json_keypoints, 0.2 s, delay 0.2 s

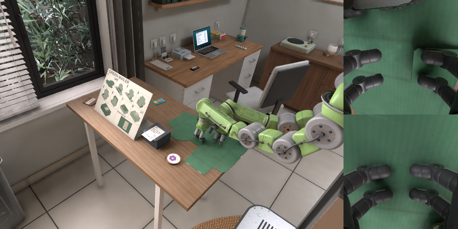R 521 -21 1, 1 1 -100, -20 98 0, 21, tips 18 -18 131, 18 18 131, -18 18 131, -18 -19 131. L 608 26 23, 0 -24 -97, 0 97 -24, 46, tips 18 31 131, 18 -31 131, -18 -31 130, -18 31 131. Base. Camera 107 974 953, 50 -62 -60, -74 -67 7
{"right": {"points": [519.9, -22.1, 120.7, 525.0, -41.4, 0.6, 517.0, -1.5, 0.8], "thumb": [18.4, -18.3, 130.9], "index": [18.4, 18.3, 130.9], "middle": [-18.4, 18.4, 131.2], "ring": [-18.4, -18.8, 131.1]}, "left": {"points": [607.7, 55.5, 139.9, 608.2, 58.4, 15.5, 608.3, -5.5, 31.4], "thumb": [18.5, 31.2, 130.5], "index": [18.4, -30.7, 130.9], "middle": [-18.4, -30.8, 130.4], "ring": [-18.4, 31.0, 130.9]}, "base": [0.0, 0.0, 0.000]}

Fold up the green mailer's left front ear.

{"right": {"points": [518.7, -24.0, 105.2, 524.2, -52.3, -14.9, 512.6, 4.5, -14.8], "thumb": [18.3, -26.6, 136.5], "index": [18.4, 27.1, 136.4], "middle": [-18.4, 23.6, 134.7], "ring": [-18.4, -21.7, 134.1]}, "left": {"points": [589.8, 106.5, 201.8, 590.0, 110.4, 77.3, 589.6, 45.9, 93.0], "thumb": [18.5, 31.4, 131.1], "index": [18.4, -31.1, 131.1], "middle": [-18.4, -30.9, 130.3], "ring": [-18.4, 31.2, 130.2]}, "base": [0.0, -0.1, 0.000]}
